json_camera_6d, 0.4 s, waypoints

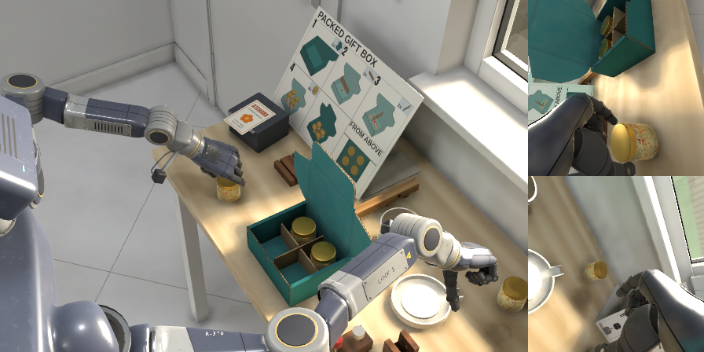R 392 217 1343, 28 85 44, 77 -48 42, 51, tips 15 1 124, 15 92 125, 7 43 74, -10 40 66, -21 39 59. L -87 7 1696, 19 33 92, -91 -30 30, 40, tips 15 -9 125, 15 -83 126, 6 -44 73, -10 -40 65, -21 -39 59. Base. Camera 2104, -1 -68 -74
{"right": {"position": [0.392, 0.217, 1.343], "rotation": [-0.573, -0.223, 0.789, 0.769, -0.478, 0.424], "gripper": 0.051, "thumb": [0.015, 0.001, 0.124], "index": [0.015, 0.092, 0.125], "middle": [0.007, 0.043, 0.074], "ring": [-0.010, 0.040, 0.066], "little": [-0.021, 0.039, 0.059]}, "left": {"position": [-0.087, 0.007, 1.696], "rotation": [-0.378, 0.893, -0.243, -0.906, -0.302, 0.297], "gripper": 0.040, "thumb": [0.015, -0.009, 0.125], "index": [0.015, -0.083, 0.126], "middle": [0.006, -0.044, 0.073], "ring": [-0.010, -0.040, 0.065], "little": [-0.021, -0.039, 0.059]}, "base": [0.000, 0.000, 0.000]}

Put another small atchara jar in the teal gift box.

{"right": {"position": [0.392, 0.217, 1.342], "rotation": [-0.573, -0.223, 0.789, 0.769, -0.478, 0.424], "gripper": 0.051, "thumb": [0.015, 0.001, 0.124], "index": [0.015, 0.092, 0.125], "middle": [0.007, 0.043, 0.074], "ring": [-0.010, 0.040, 0.066], "little": [-0.021, 0.039, 0.059]}, "left": {"position": [-0.088, 0.010, 1.699], "rotation": [-0.378, 0.894, -0.242, -0.906, -0.302, 0.297], "gripper": 0.039, "thumb": [0.015, -0.012, 0.125], "index": [0.015, -0.082, 0.126], "middle": [0.006, -0.044, 0.074], "ring": [-0.010, -0.040, 0.066], "little": [-0.021, -0.039, 0.059]}, "base": [0.000, 0.000, 0.000]}
